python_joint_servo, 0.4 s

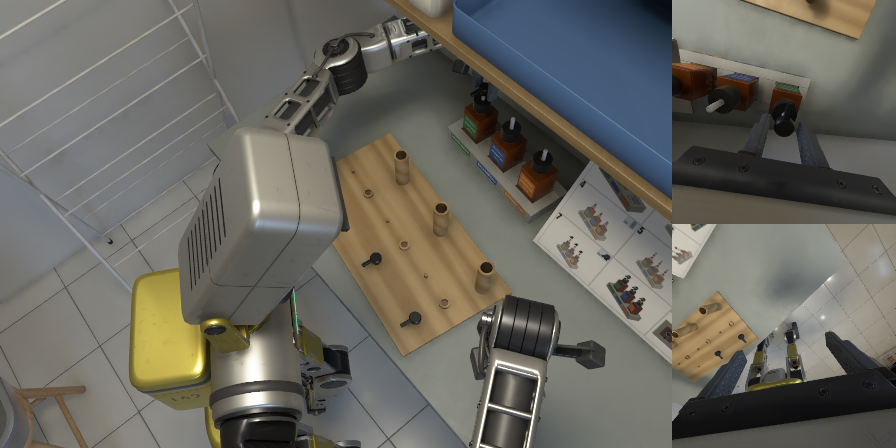R joints 128 38 -99 104 -58 97 -114, 380 -138 1209, 0 0 -100, 0 -100 0, 110. L joints 85 55 -77 51 83 -94 -161, 524 495 1025, 1 -1 -100, -40 92 -1, 38. Torso joints 469. Base. Camera 242 -325 2049, -6 48 -88, 98 -12 -13
right.servo_j([2.236, 0.665, -1.736, 1.817, -1.007, 1.690, -1.998])
right.gripper.move(0.110)
left.servo_j([1.487, 0.957, -1.352, 0.889, 1.444, -1.647, -2.807])
left.gripper.move(0.038)
torso.move(0.469)
base.move(0.000, 0.000, 0.000)

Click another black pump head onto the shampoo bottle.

right.servo_j([2.236, 0.666, -1.736, 1.819, -1.007, 1.690, -1.997])
left.servo_j([1.510, 0.964, -1.349, 0.909, 1.437, -1.685, -2.796])
